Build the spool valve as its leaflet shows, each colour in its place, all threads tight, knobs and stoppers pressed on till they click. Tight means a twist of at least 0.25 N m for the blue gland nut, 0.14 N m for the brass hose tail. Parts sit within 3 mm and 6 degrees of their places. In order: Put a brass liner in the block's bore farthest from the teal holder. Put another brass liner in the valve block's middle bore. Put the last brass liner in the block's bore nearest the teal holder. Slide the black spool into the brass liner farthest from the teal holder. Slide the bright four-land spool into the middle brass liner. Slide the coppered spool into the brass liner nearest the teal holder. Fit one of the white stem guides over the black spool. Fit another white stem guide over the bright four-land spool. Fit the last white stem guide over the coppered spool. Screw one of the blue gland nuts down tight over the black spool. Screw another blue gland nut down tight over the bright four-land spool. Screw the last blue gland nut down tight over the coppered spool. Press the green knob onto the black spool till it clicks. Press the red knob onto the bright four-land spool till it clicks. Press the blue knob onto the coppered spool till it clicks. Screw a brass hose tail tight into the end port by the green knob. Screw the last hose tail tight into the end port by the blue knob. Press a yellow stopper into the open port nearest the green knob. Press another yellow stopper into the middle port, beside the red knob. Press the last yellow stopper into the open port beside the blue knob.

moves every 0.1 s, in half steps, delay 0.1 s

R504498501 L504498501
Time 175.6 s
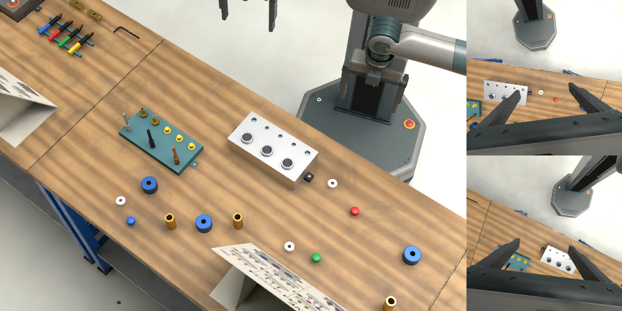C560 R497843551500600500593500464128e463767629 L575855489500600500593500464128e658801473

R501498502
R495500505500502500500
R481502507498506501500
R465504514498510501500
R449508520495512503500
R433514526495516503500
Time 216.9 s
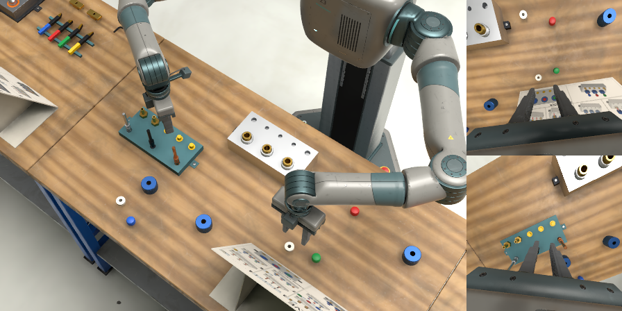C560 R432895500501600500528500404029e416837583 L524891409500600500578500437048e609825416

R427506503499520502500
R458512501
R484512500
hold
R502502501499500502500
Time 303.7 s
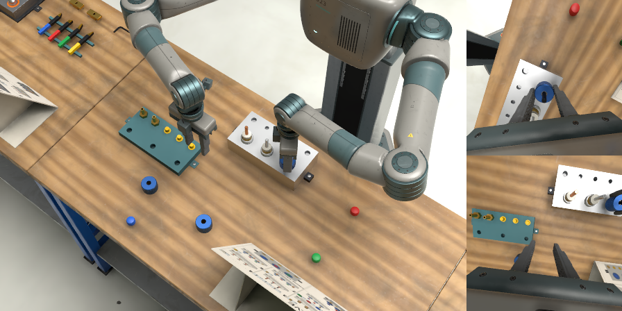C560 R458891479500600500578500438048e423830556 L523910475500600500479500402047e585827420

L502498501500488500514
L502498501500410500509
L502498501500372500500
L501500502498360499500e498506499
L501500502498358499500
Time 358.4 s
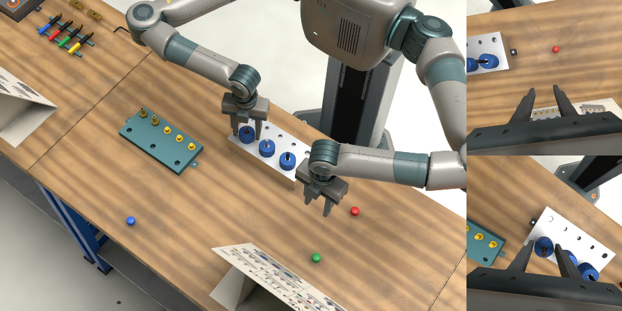C560 R493908499500600500599500487056e426837550 L540891429500600500578500437048e623816417

R499498502499358502500e498492499
R499500502500422500500
R501498502500514500486
R501498502500594500500
R501498502500632500500
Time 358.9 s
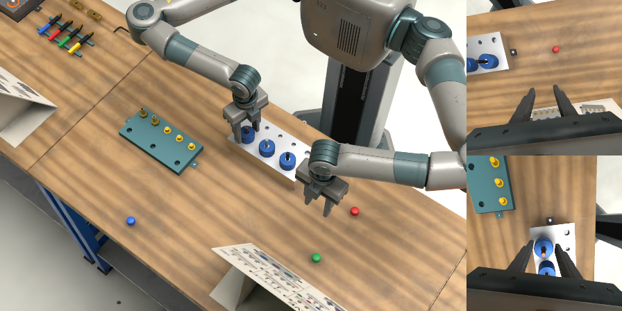C560 R493908499500600500583500556048e426836550 L540891429500600500578500437048e623817418

R501498502500644500500e500504500
R501498502500644500493
R501498502500644500504
R501498502500646500500
R501498502500646500500
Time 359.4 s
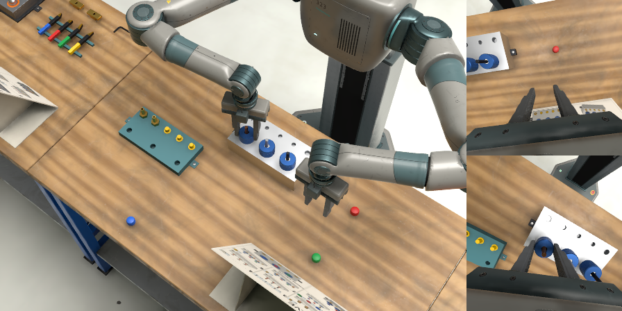C560 R493908499500600500592500460047e426837550 L540891429500600500578500437048e623816418

R501498502500646500500
R501498504500646500500e499508502
R501498504500646500500
R501498504500646500500
R501498504500644500500e502506499
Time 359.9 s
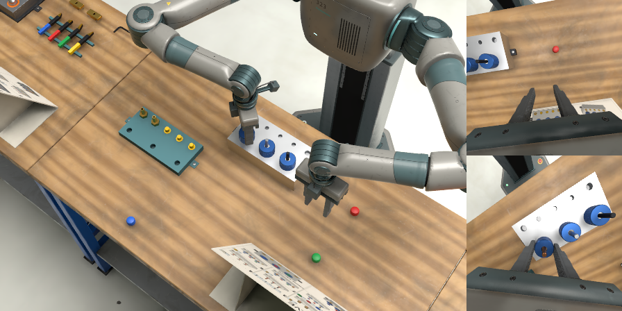C560 R493908498500600500509500400047e426840550 L540891429500600500578500437048e623816417

R501498504500644500500
R501498504500646500500
R501498504500646500500
R501498504500646500500e500506500
R500498506500644500500
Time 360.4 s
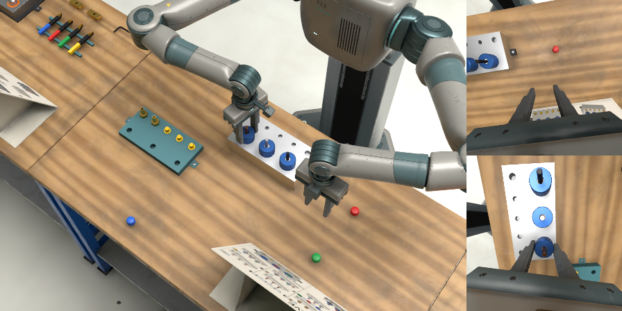C560 R493908498500600500417500444047e426842550 L540891429500600500578500437048e623816417

R500498506500646500500
R500498506500646500500
R502498507500646500500
R503498505500644500500e500510500
R503498505500644500500
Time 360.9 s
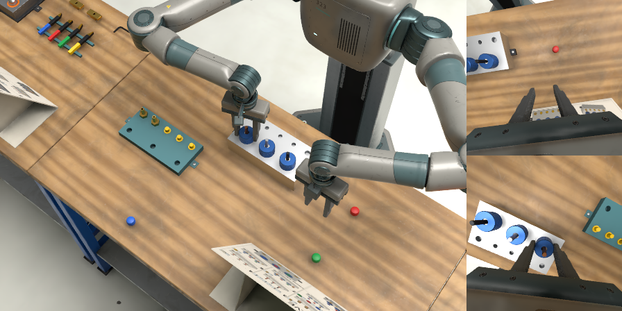C560 R493908498500600500411500546047e426844550 L540891429500600500578500437048e623816417

R503498505500646500500
R503498505500646500500
R503498505500646500500e499512502
R503498505500624500500
R503498505500578500500
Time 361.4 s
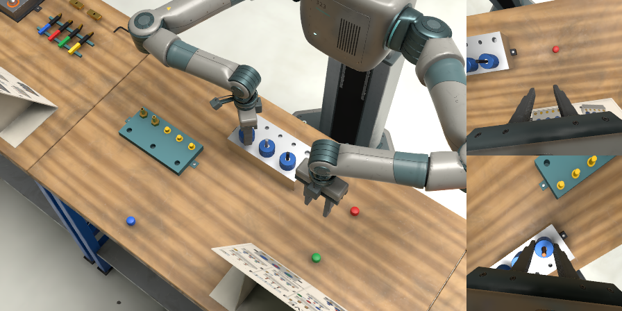C560 R493909498500600500497500600047e426846550 L540891429500600500578500437048e623816418

R503498505500536500500
hold
hold
hold
R501498502500500500500
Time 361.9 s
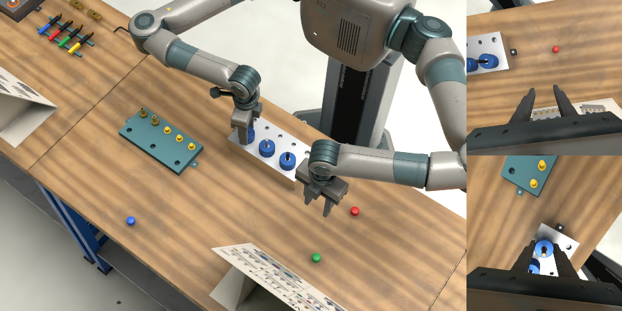C560 R493909498500600500532500595047e427846550 L540891429500600500578500437048e623816418

hold
hold
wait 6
R501498502500456500514
R503498503500412500509
R503498503500378500500
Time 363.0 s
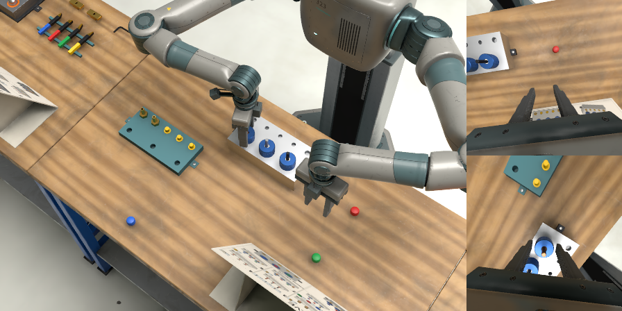C560 R493909498500600500520500598061e427846550 L540891429500600500578500437048e623816417

R501498502500364500500
R499498502500358500500e498490501
R499498504500356500500
R499498504500354500500
R501498504500354500500e498486501
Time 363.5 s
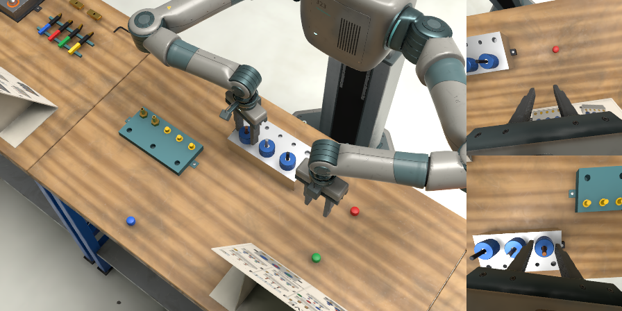C560 R493908499499600500428499569056e426845550 L540891429500600500578500437048e623816417

R501498502500354500500
R500498500501356498500
R501500502501356498500
R499500502500356500500
R499498502500354500500e498490501
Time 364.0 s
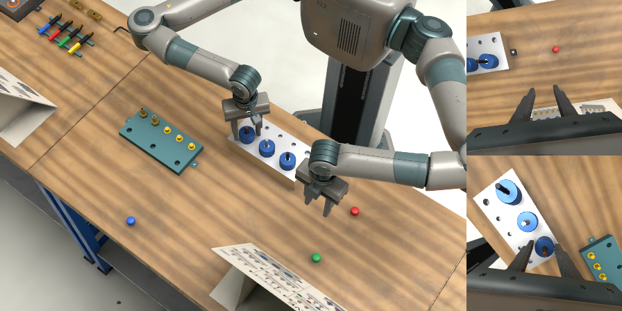C560 R493908499500600500404500470056e426842550 L540891429500600500578500437048e623816417

R499498502500354500500
R501498502500354500500
R501498502500354500500
R501498502500354500500e498490501
R499498502500356500500
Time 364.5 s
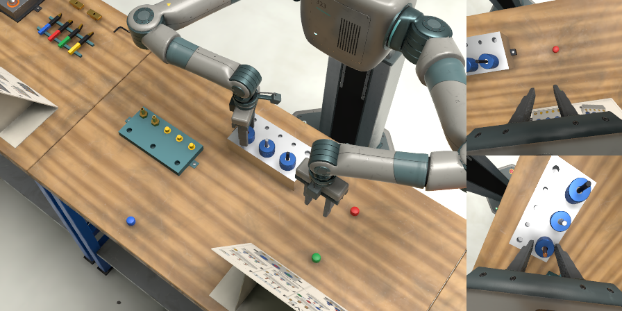C560 R493908499500600500480500402056e426841550 L540891429500600500578500437048e623816417

R499498502500356500500
R501498502500356500500
R501498502500354500500e500492500
R501498502500354500500
R499498502500354500500
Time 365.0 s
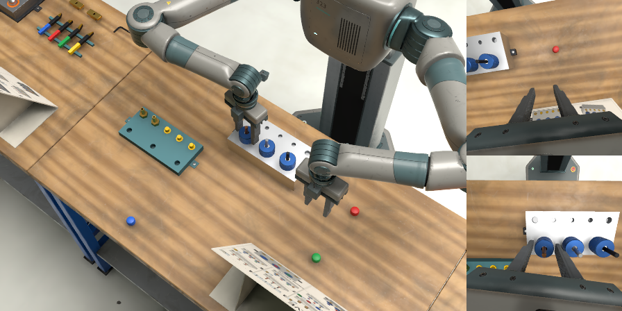C560 R493908499500600500576500435056e426839550 L540891429500600500578500437048e623816417

R499500502500354500500
R499498502500356500500e503490497
R499498504500356500500
R501498504499356502500
hold
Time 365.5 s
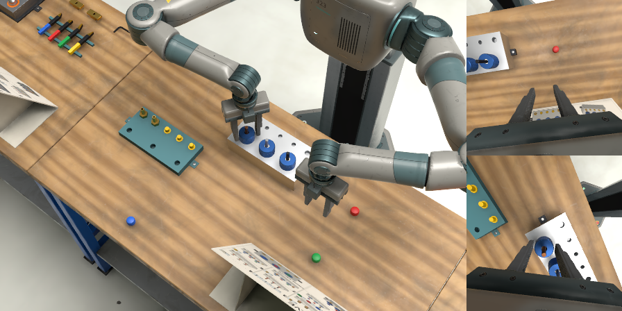C560 R493908499500600500593500536056e426837550 L540891429500600500578500437048e623816417

R501498502500496500500
R499498502500578500486e500504500
R499500502500626500500
R501500502500642500500
R501500502500646500500e500510500
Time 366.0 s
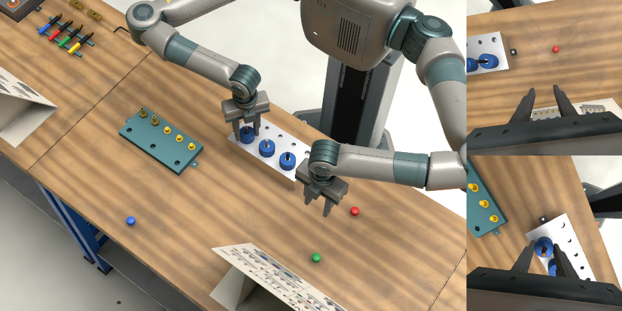C560 R493908499500600500599500517047e426837550 L540891429500600500578500437048e623816417

R501500502500646500494
R501500502500646500500
R501500502500644500500e500508500
R501500502500644500500
R501500504500646500500
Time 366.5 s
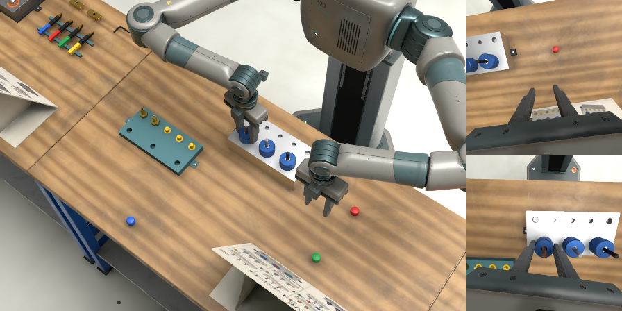C560 R493908498500600500562500422047e426839550 L540891429500600500578500437048e623816417

R501500504500646500500
R501500504500646500500e499510502
R501500504500646500500
R501500504500646500500
R501500504500646500500e497508503
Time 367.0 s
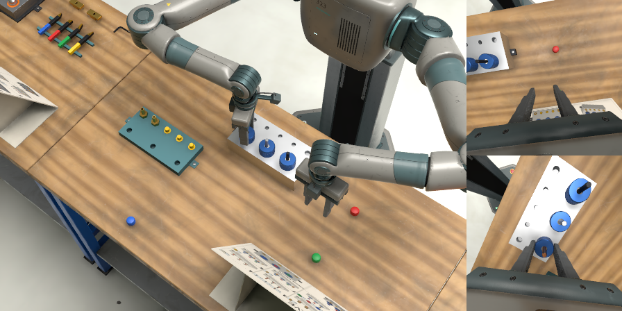C560 R493908498500600500461500408047e426840550 L540891429500600500578500437048e623816417

R501500504500644500500
R501500504500644500500
R501500504500644500500
R501500504500646500500
R501500504500646500500e499508502
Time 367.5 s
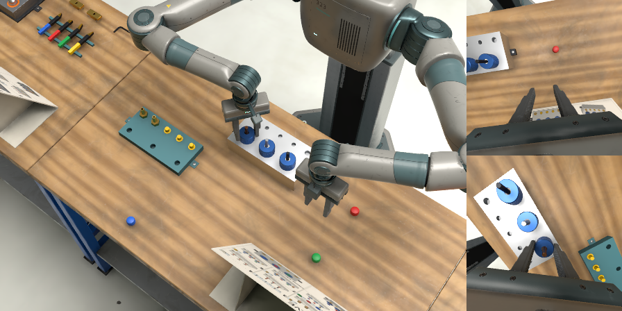C560 R493909498500600500401500489047e426842550 L540891429500600500578500437048e623816418

R501500504500646500500
R501500504500646500500
R503500505500646500500
R503500505500646500500
R503500505500644500500
